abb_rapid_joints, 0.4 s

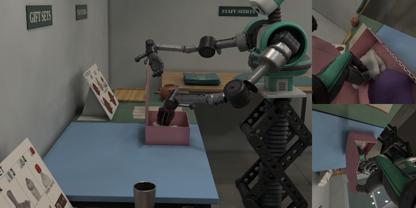R joints 73 25 -33 26 97 -110 125, 601 -203 306, 22 97 -3, -59 11 -80, 60, tips 15 9 124, 20 85 125, 4 84 125, -13 85 122, -27 87 109. L joints 45 22 -61 70 84 -48 -70, 510 -17 44, 21 -14 -97, 0 99 -15, 5, tips 14 -30 125, 20 -49 125, 4 -51 126, -13 -47 121, -28 -49 110. Torso joints 339. Base. Camera 542 1999 644, 1 -97 -23, -100 -1 2
T_ROB_R: MoveAbsJ [73.0,24.7,-32.7,25.5,97.3,-109.7,124.9], vmax, fine, tool0;
T_ROB_R: g_MoveTo 59.9;
T_ROB_R: Set_thumb [14.9,9.5,124.4];
T_ROB_R: Set_index [20.5,84.7,125.4];
T_ROB_R: Set_middle [4.1,84.1,125.4];
T_ROB_R: Set_ring [-12.5,84.9,121.5];
T_ROB_R: Set_little [-27.2,86.6,109.4];
T_ROB_L: MoveAbsJ [45.3,21.8,-60.9,70.2,83.6,-47.5,-69.7], vmax, fine, tool0;
T_ROB_L: g_MoveTo 5.5;
T_ROB_L: Set_thumb [13.9,-29.5,125.2];
T_ROB_L: Set_index [20.5,-49.0,125.2];
T_ROB_L: Set_middle [4.1,-50.9,125.6];
T_ROB_L: Set_ring [-12.8,-47.2,121.3];
T_ROB_L: Set_little [-27.6,-48.8,109.5];
Set_torso [339.3];
Set_base [0.0,0.0,0.0];

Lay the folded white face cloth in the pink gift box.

T_ROB_R: MoveAbsJ [73.6,23.2,-31.6,22.1,98.4,-109.6,129.1], vmax, fine, tool0;
T_ROB_R: g_MoveTo 60.1;
T_ROB_R: Set_thumb [14.9,9.2,124.4];
T_ROB_R: Set_index [20.5,84.5,125.4];
T_ROB_R: Set_middle [4.1,83.9,125.4];
T_ROB_R: Set_ring [-12.5,84.7,121.5];
T_ROB_L: MoveAbsJ [44.3,23.0,-61.0,71.0,82.5,-46.3,-70.7], vmax, fine, tool0;
T_ROB_L: g_MoveTo 0.0;
T_ROB_L: Set_thumb [16.1,-49.3,119.4];
T_ROB_L: Set_index [19.7,-39.2,121.5];
T_ROB_L: Set_middle [4.4,-45.7,122.9];
T_ROB_L: Set_ring [-12.7,-47.8,121.6];
T_ROB_L: Set_little [-27.5,-48.8,109.5];
Set_base [0.0,0.1,0.0];
